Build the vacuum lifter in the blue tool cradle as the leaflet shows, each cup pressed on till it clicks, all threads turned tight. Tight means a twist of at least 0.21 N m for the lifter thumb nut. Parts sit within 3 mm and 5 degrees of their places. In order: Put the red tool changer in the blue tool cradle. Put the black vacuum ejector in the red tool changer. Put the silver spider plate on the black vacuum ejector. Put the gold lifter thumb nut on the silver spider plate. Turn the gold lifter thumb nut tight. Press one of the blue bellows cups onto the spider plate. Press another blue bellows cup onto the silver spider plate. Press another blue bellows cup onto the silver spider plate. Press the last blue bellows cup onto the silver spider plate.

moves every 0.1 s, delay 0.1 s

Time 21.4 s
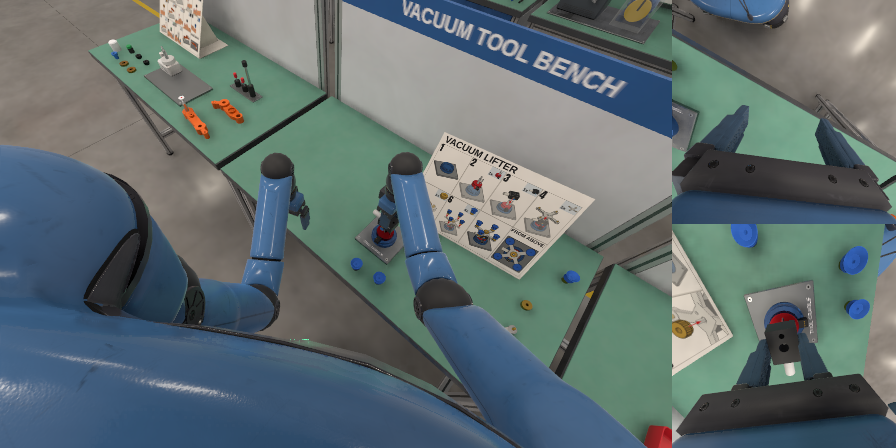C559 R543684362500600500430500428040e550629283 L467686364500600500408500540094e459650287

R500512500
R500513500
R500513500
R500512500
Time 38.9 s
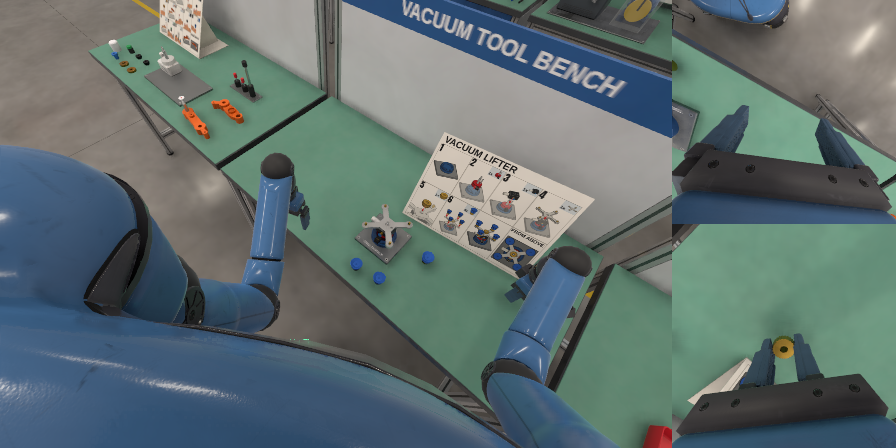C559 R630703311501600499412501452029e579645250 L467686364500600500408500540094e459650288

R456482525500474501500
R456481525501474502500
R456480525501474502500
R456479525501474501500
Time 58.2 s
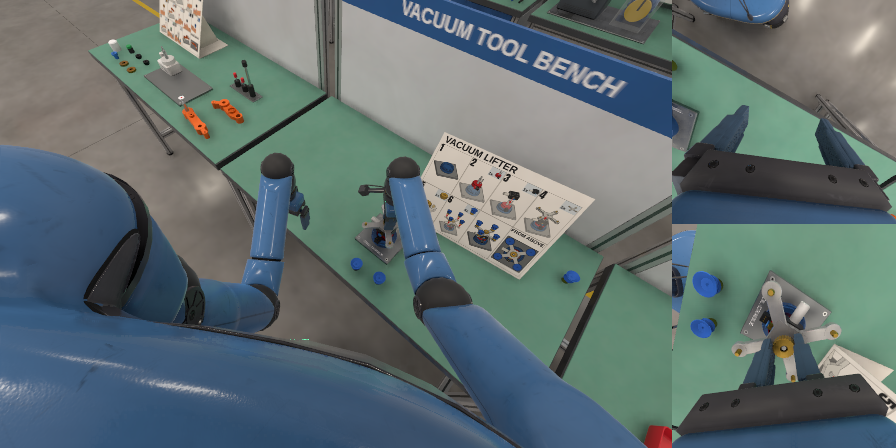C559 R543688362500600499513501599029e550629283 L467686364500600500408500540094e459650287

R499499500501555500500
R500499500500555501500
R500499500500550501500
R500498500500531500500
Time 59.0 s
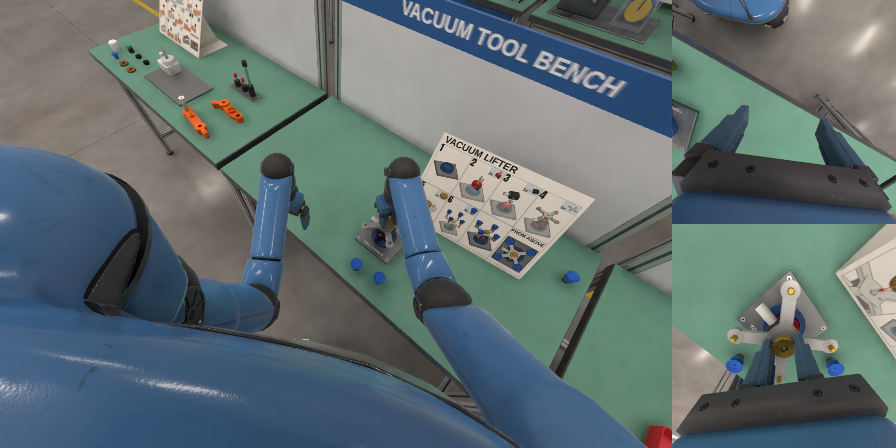C559 R542688362500600500595500532029e550629283 L467686364500600500408500540094e459650287

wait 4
R499498500501499500510
R499498500501494500508
R499498499500475500500
R500498499500456500500
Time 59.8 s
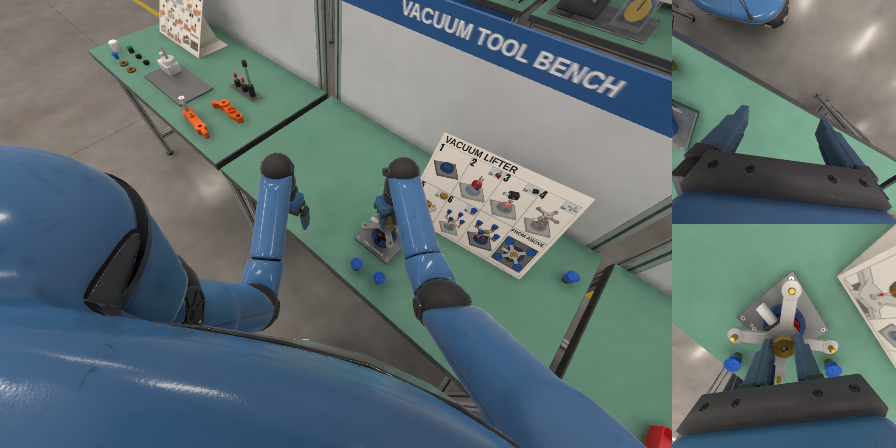C559 R542688362500600500592500540029e550629282 L467686364500600500408500540094e459650287

R500498500500448500500
R500500499500446500500
R500500499500446500500
R501500499499446500500
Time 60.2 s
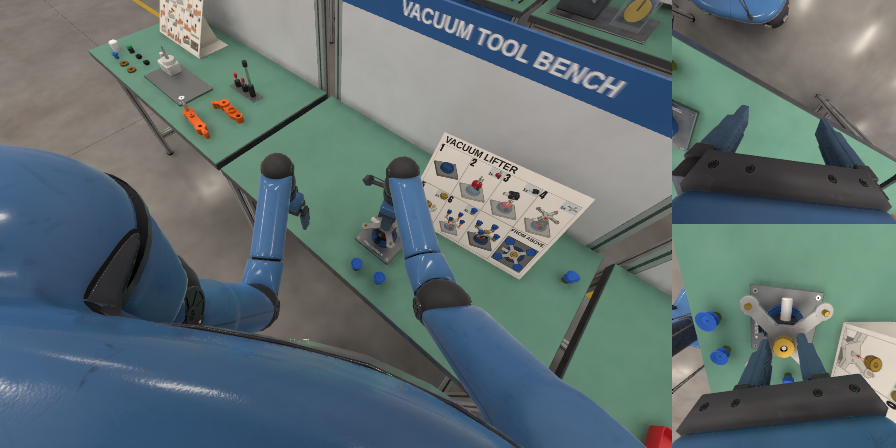C559 R542687362500600500536499593037e550629283 L467686364500600500408500540094e460650288

R501500499499446500500
R500500500500446500500
R500500500500446500500
R500500500500446500500
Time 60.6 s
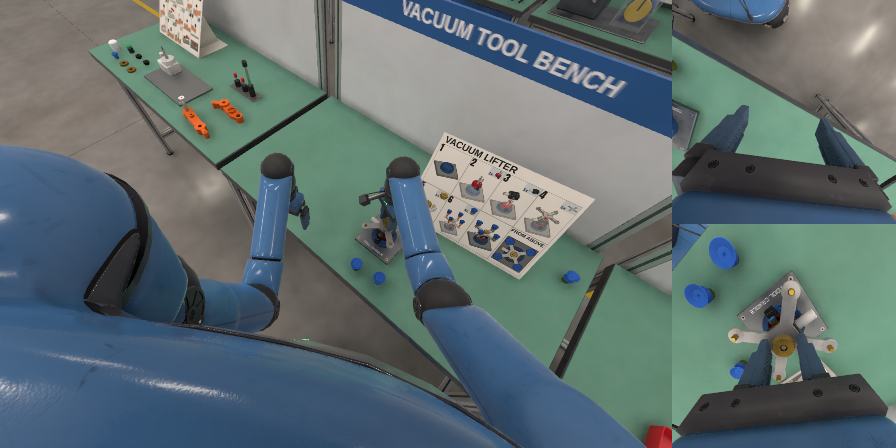C559 R542688362500600500455500589037e550629283 L467686364500600500408500540094e459650287

R500500500500446500500
R500500499500446500500
R500500499500446500500
R500499500500446500500
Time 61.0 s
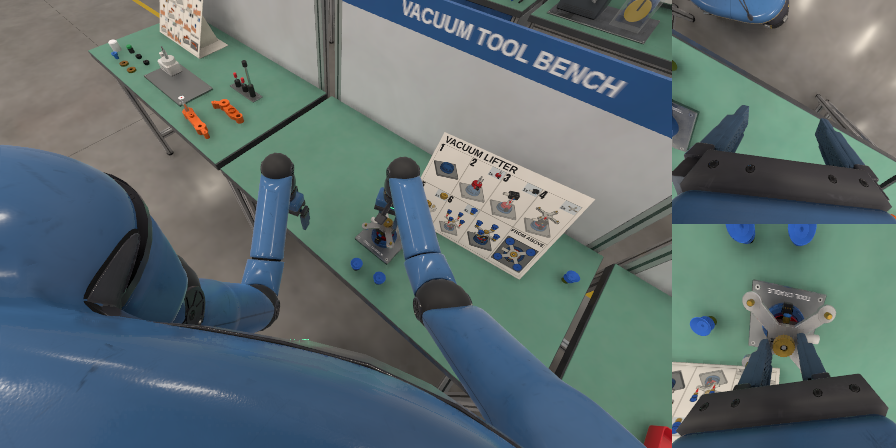C559 R542688362500600500404500528037e550629282 L467686364500600500408500540094e459650287

R500499500500447500500
R500500500500446500500
R500500500500446500500
R500499500500446500500
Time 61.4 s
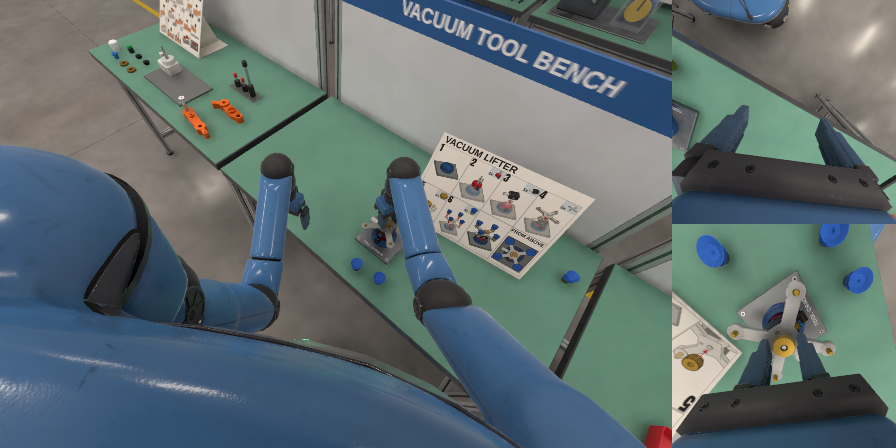C559 R542688362500600500414500448037e550629282 L467686364500600500408500540094e459650287

R500499499500446499500
R500500499500446499500
R500500500500446500500
R500500500500446500500
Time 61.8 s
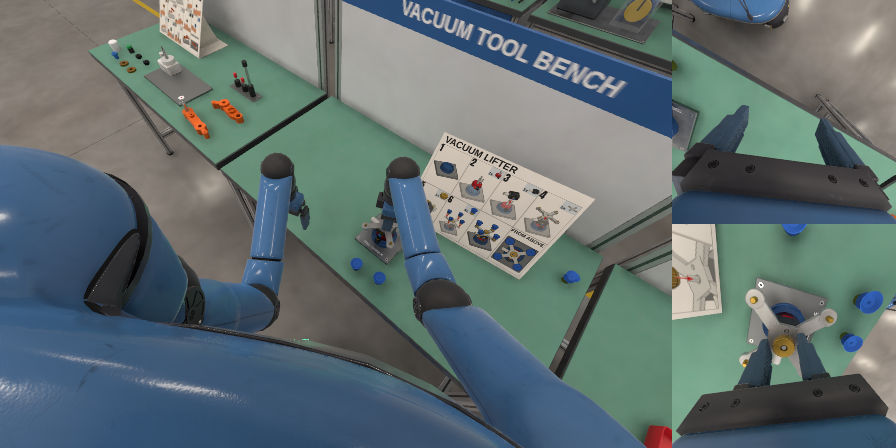C559 R542688362500600500480500402037e550629282 L467686364500600500408500540094e459650287

R500500500500446500500
R500500500500446500500
R500499500500446500500
R500499500500450500463
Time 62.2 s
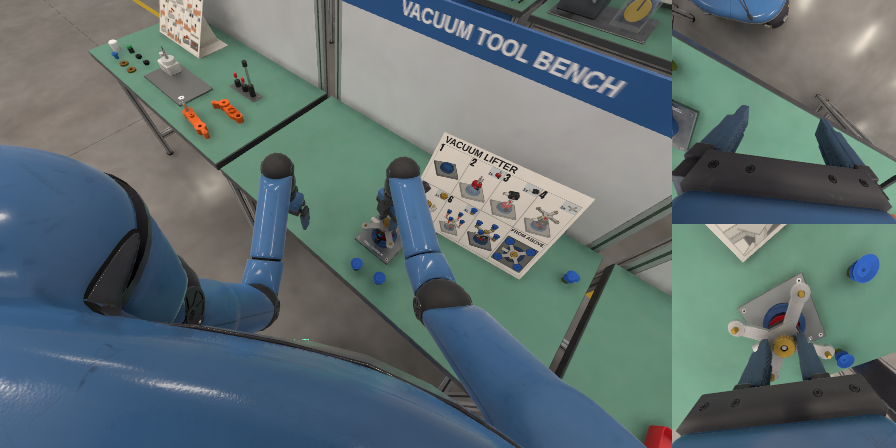C559 R542688362500600500559500419037e550629283 L467686364500600500408500540094e459650287

R500499500500468500500
R500500500500491500500
R500500500500520500500
R500500500500543500500
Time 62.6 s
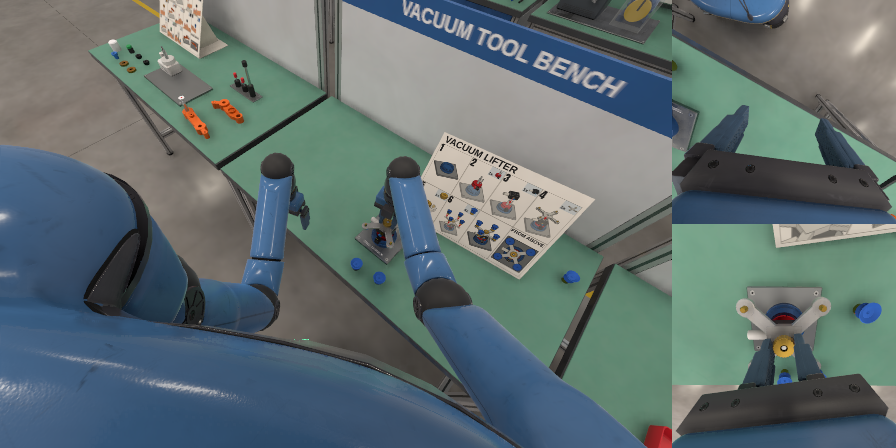C559 R542688362500600500582500443029e550629283 L467686364500600500408500540094e459650288

R500500500500553500500
R500500500500554500500
R499500500500554500500
R499500500500555500500
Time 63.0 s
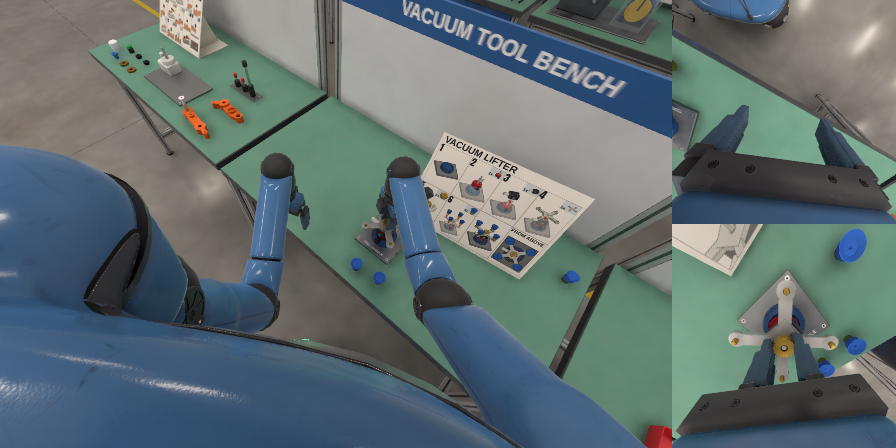C559 R542688362500600500517500401029e550629283 L467686364500600500408500540094e459650288

R500500500500555500500
R500500500500555500500
R500499500500555500500
R500499500500554500500
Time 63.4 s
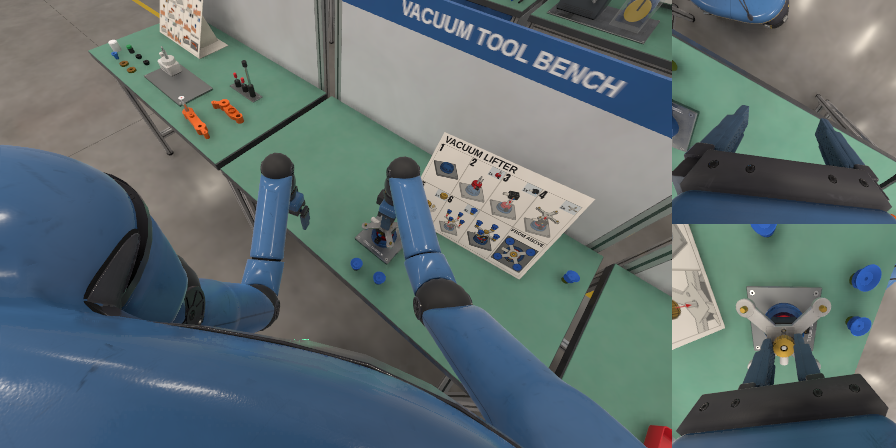C559 R542688362500600500438500422029e550629283 L467686364500600500408500540094e459650288

R500499500500554500500
R500499500500555500500
R500499500500555500500
R500499500500554500500
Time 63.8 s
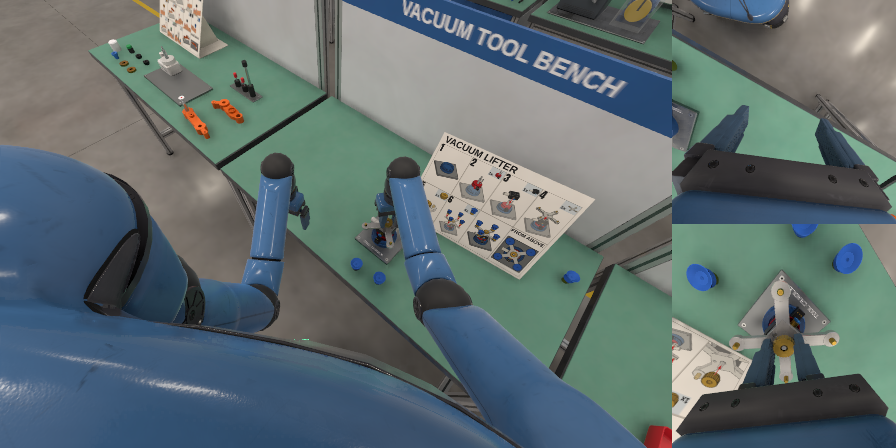C559 R542688362500600500400500493029e550629283 L467686364500600500408500540094e459650287

R500499500500554500500
R500499500500555500500
R500499500500555500500
R500499500500555500500
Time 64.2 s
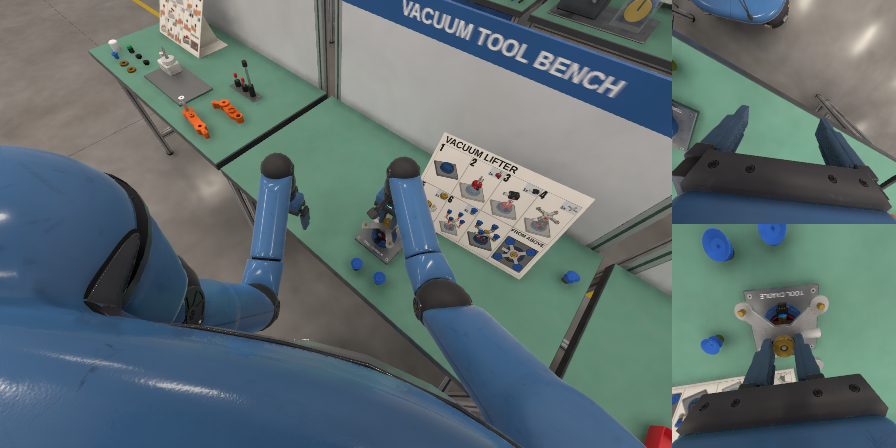C559 R542688362500600500428500569029e550629283 L467686364500600500408500540094e459650287

R500499500500554500500
R500499500500554500500
R500499500500555500500
R500499500500555500500
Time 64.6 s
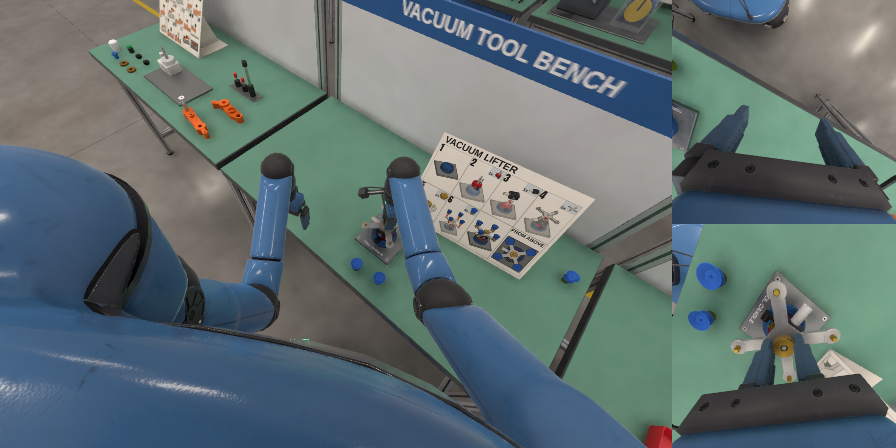C559 R542688362500600500503500600029e550629283 L467686364500600500408500540094e459650287

R500499500500554500500
R500499500500554500500
R500499500500555500500
R500499499500551500500
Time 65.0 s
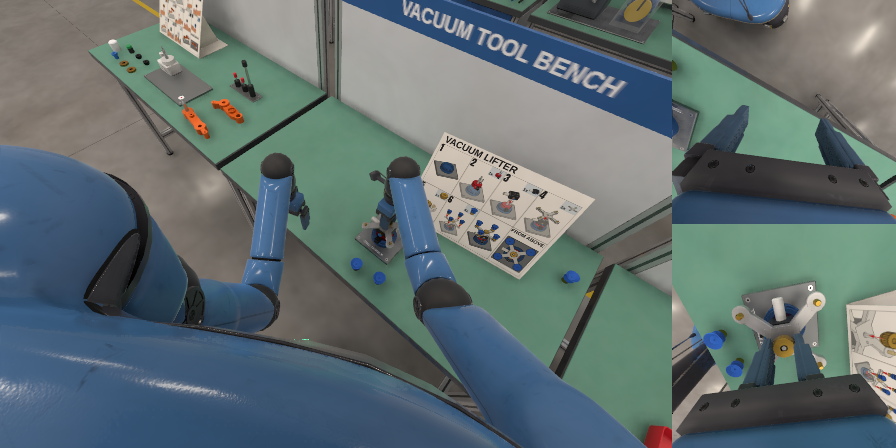C559 R542688362500600500576500565029e550629283 L467686364500600500408500540094e459650287

R500499499500531500500
R500499500500511500500
hold
hold
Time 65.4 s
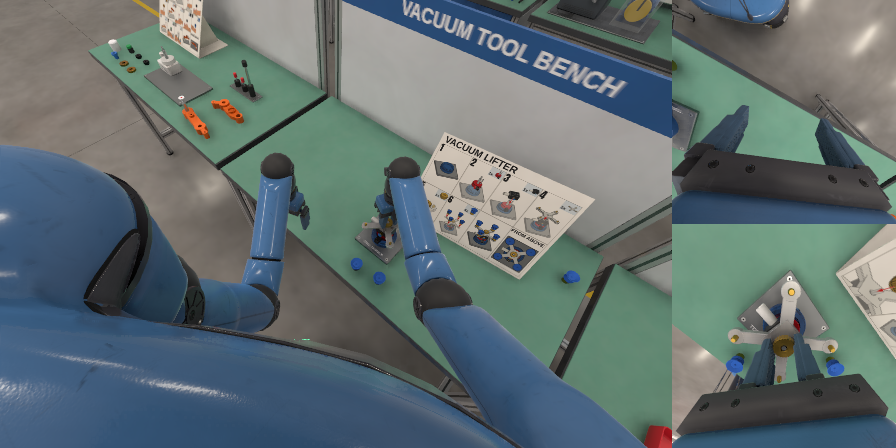C559 R542688362500600500595500531029e550629283 L467686364500600500408500540094e459650287

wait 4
R500500500
hold
hold
R500500500500499500510
R500500500500494500508
R500500500500475500500
R500500500500456500500
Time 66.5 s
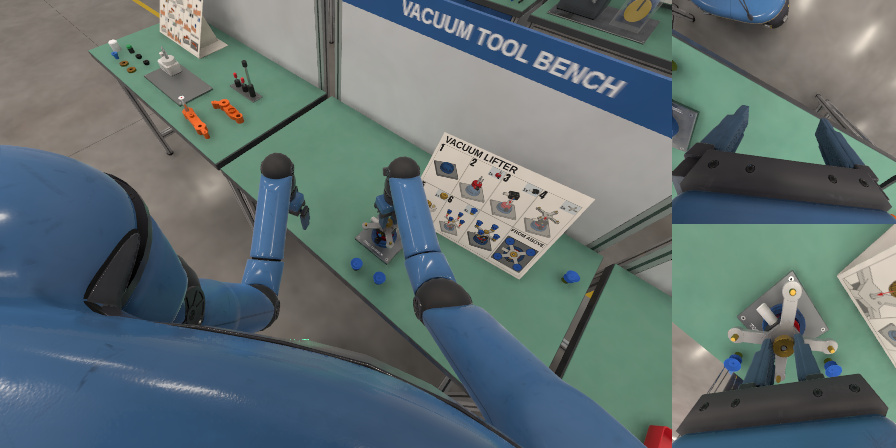C559 R542688362500600500592500540030e550629283 L467686364500600500408500540094e459650287

R500500499500447500500
R500499499500446500500
R500499500500446500500
R500500500500446500500
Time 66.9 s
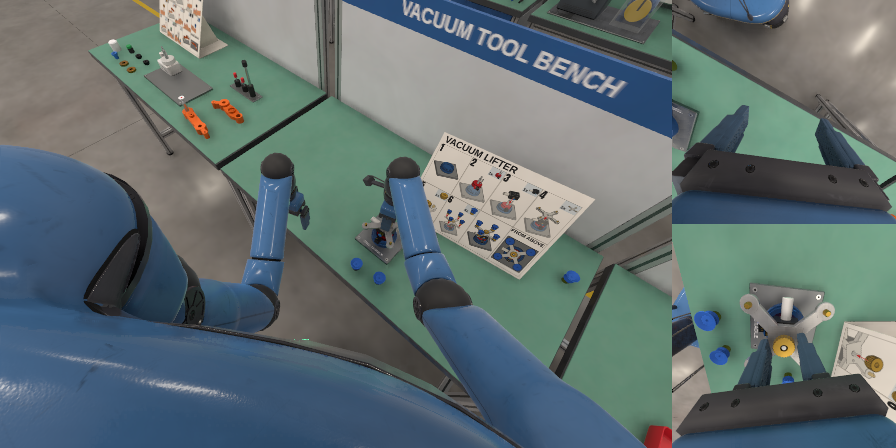C559 R542688362500600500536500593037e550629283 L467686364500600500408500540094e459650287

R500500500500446500500
R500500499500446500500
R500500499500447500500
R500500500499446500500
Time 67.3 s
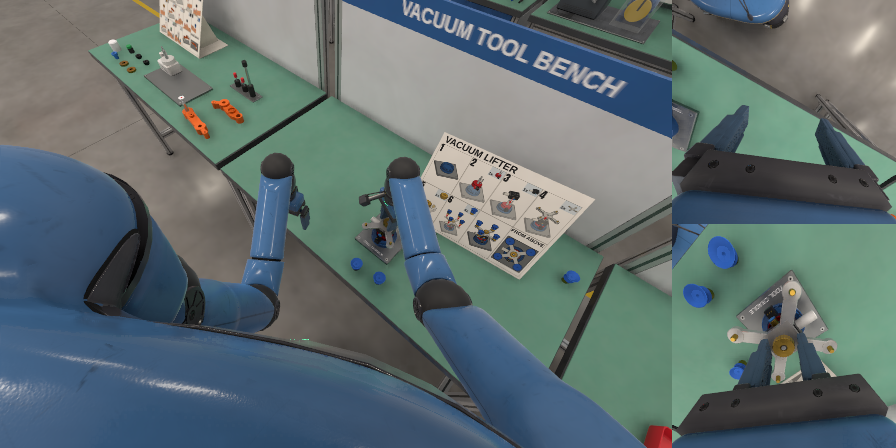C559 R542688362500600500455500590037e550629282 L467686364500600500408500540094e459650287

R500499500499446500500
R500499500500446500500
R500500500500446500500
R500500500500446500500
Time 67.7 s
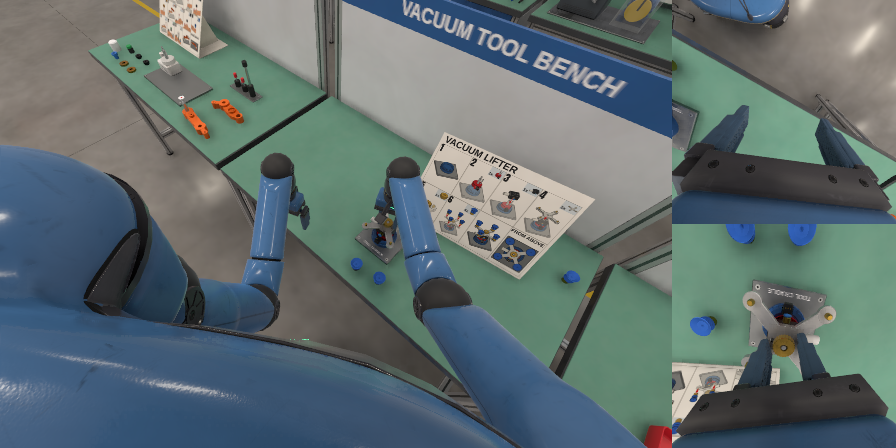C559 R542688362500600500404500528037e550629283 L467686364500600500408500540094e459650287

R500499500500446500500
R500499499500446500500
R500500499500446500500
R500500500500447500500
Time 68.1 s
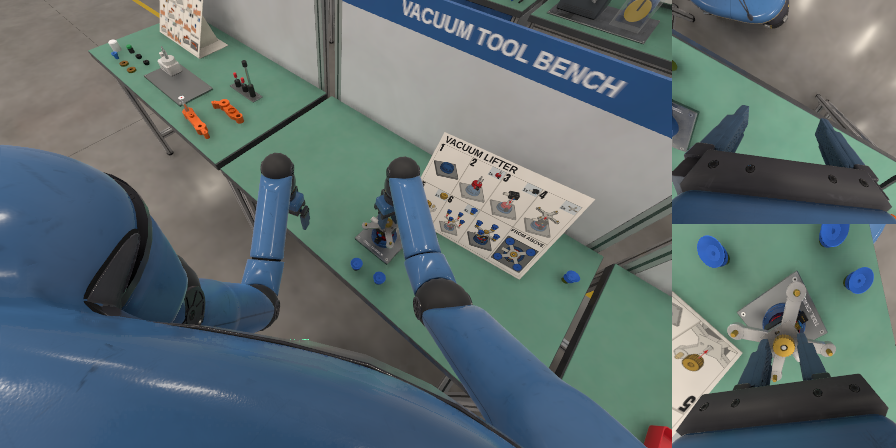C559 R542688362500600500414500448037e550629283 L467686364500600500408500540094e459650287

R500500500500446500500
R500500500500446500500
R500500500500446500500
R500499500500446500500
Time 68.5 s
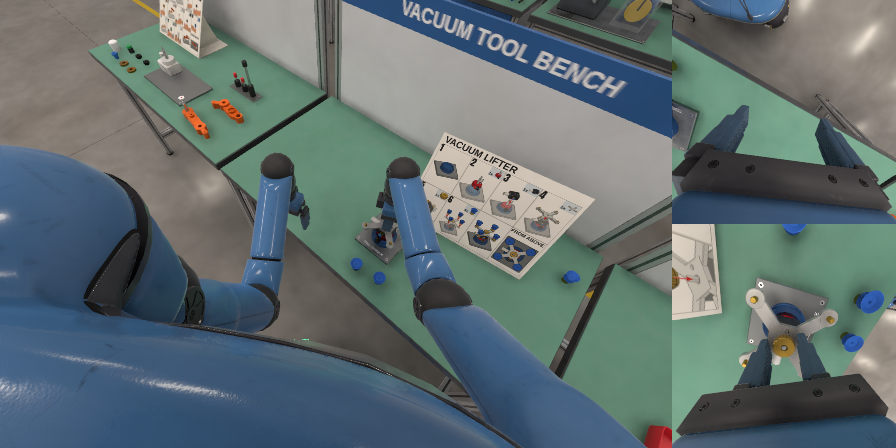C559 R542688362500600500480500402037e550629283 L467686364500600500408500540094e459650287

R500499500500446500500
R500499500500450500463
R500500500500468500500
R500500500500490500500
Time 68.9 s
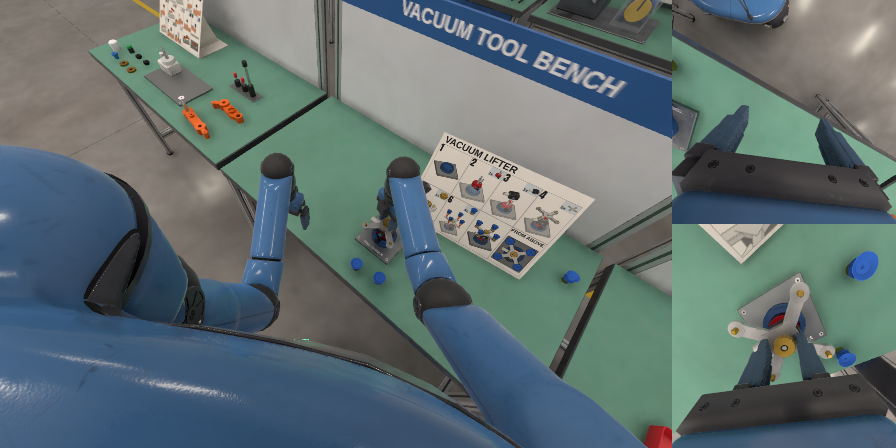C559 R542688362500600500553500415035e550629283 L467686364500600500408500540094e459650287

R500500500500520500500
R500500500500544500500
R500500500500553500500
R500500500500554500500
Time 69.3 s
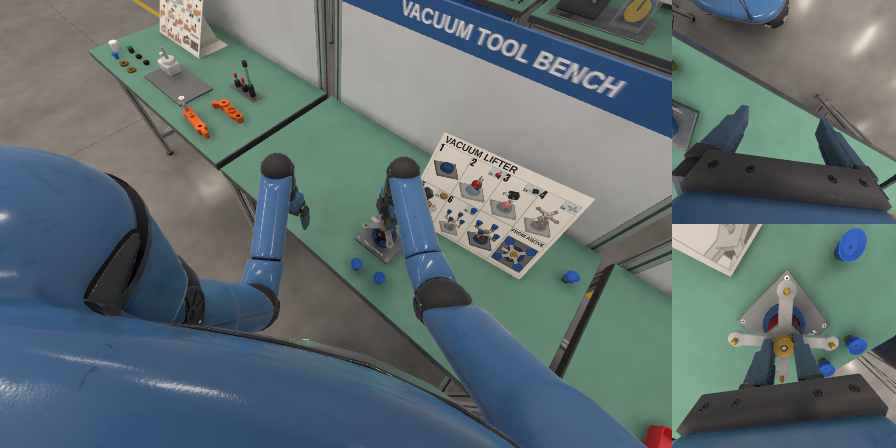C559 R542688362500600500516500401029e550629283 L467686364500600500408500540094e459650288

R500499500500554500500
R500499500500555500500
R500499500500555500500
R500499500500554500500
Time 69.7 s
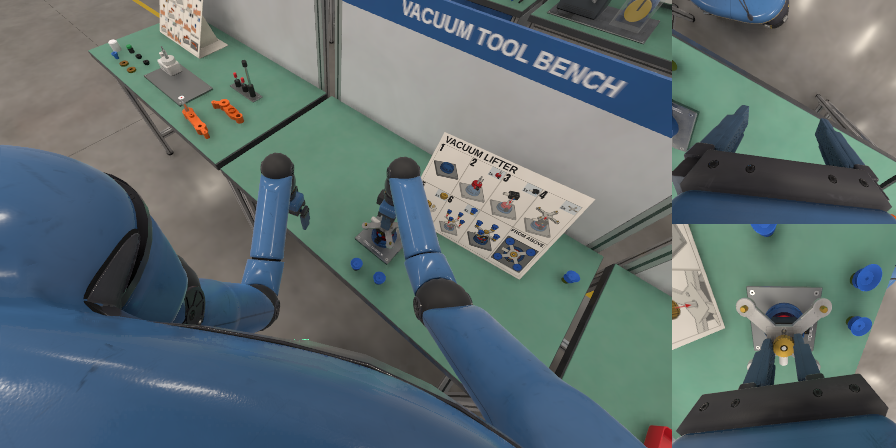C559 R542688362500600500438500422029e550629283 L467686364500600500408500540094e459650287

R500499500500554500500
R500499500500555500500
R500499500500555500500
R500499500500554500500
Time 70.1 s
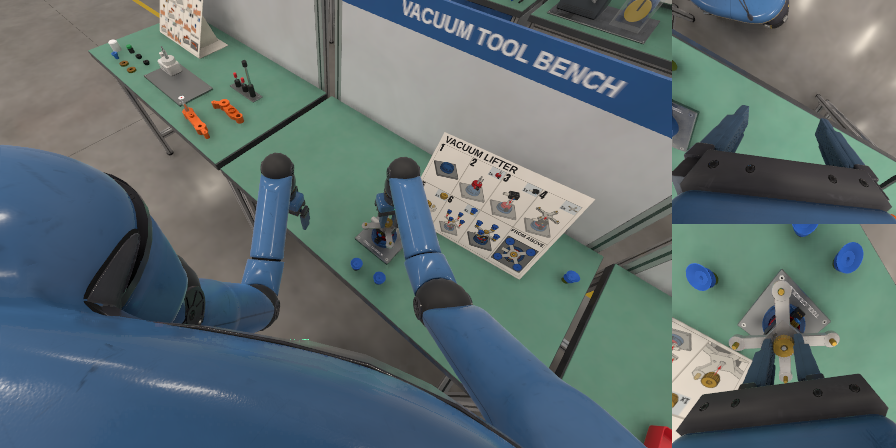C559 R542688362500600500400500493029e550629283 L467686364500600500408500540094e459650287

R500499500500554500500
R500499500500555500500
R500499500500555500500
R500499500500555500500
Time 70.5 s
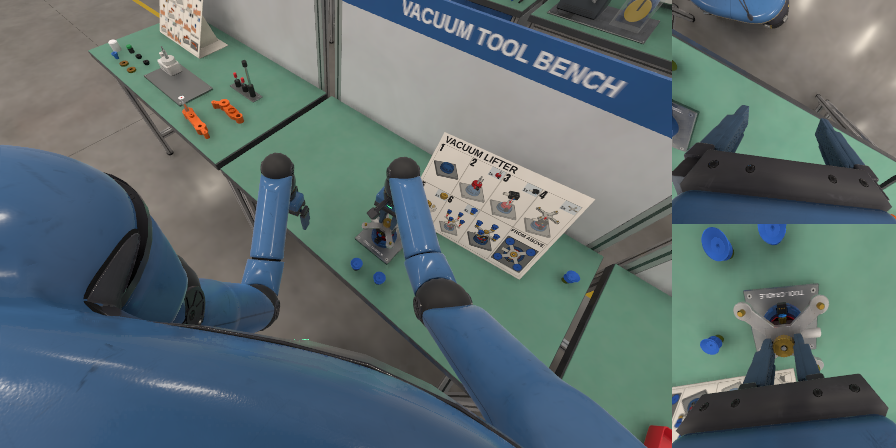C559 R542688362500600500428500570029e550629283 L467686364500600500408500540094e459650287

R500499500500554500500
R500499500500554500500
R500499500500555500500
R500499500500555500500
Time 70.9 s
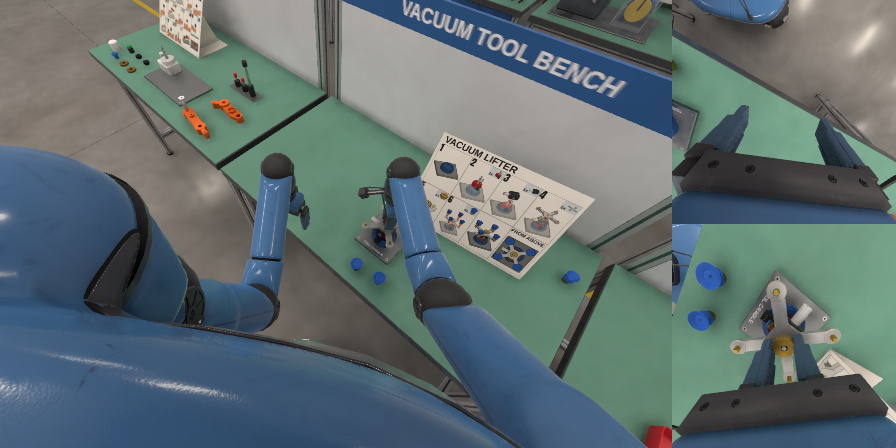C559 R542688362500600500503500600029e550629283 L467686364500600500408500540094e459650287

R500499500500554500500
R500499500501551500500
R500499500501533500500
hold
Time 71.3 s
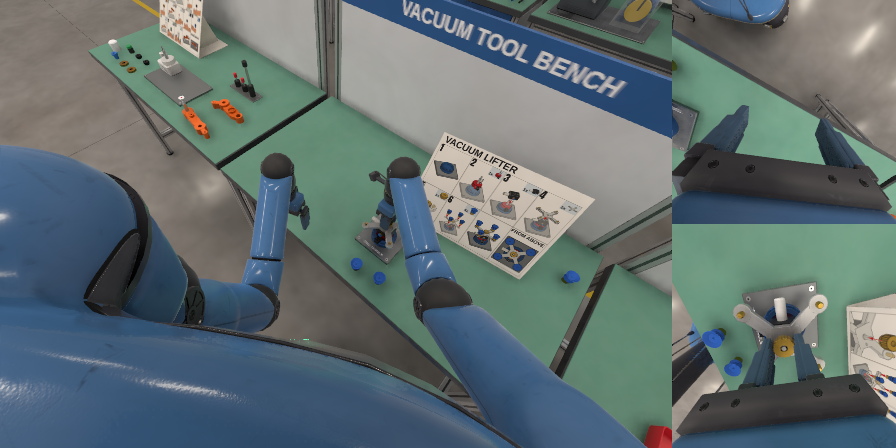C559 R542688362500600500571500570030e550629283 L467686364500600500408500540094e459650287

hold
hold
R500499500500505500500
R500499500500509500500
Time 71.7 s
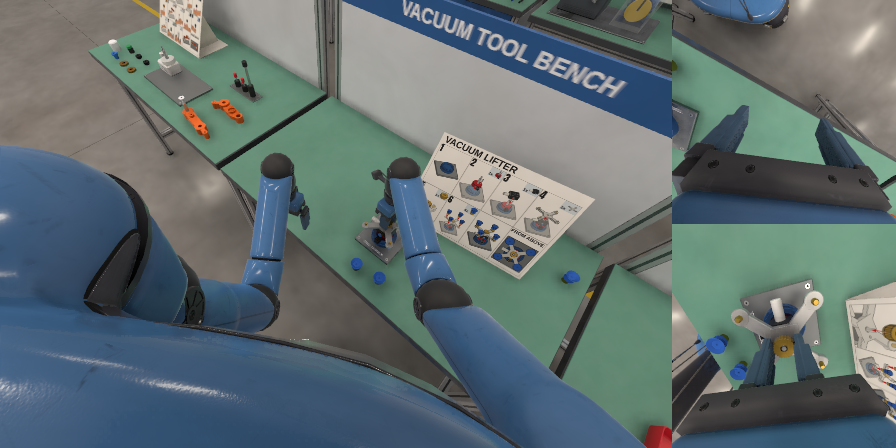C559 R542688362500600500574500567029e550629282 L467686364500600500408500540094e459650287

R500500500500507500500
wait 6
R501501499
hold
hold
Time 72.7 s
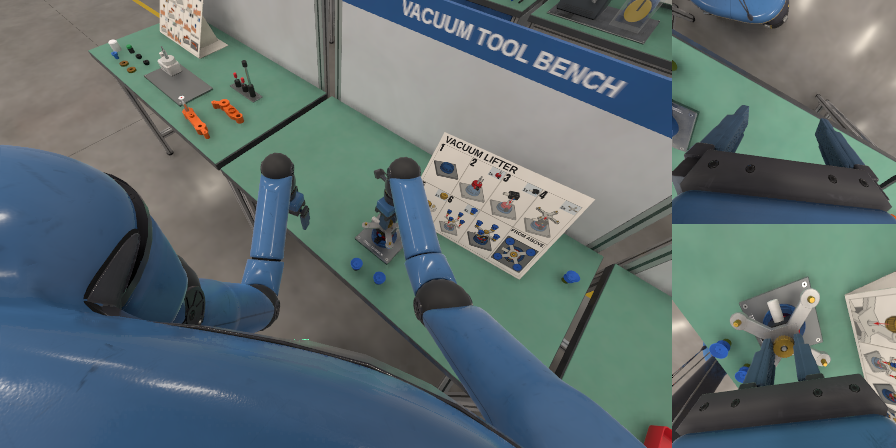C559 R542688362499600501579500561029e550629282 L467686364500600500408500540094e460650287

R500501499499505499500
R500501499499509500500
R500501499500507500500
hold
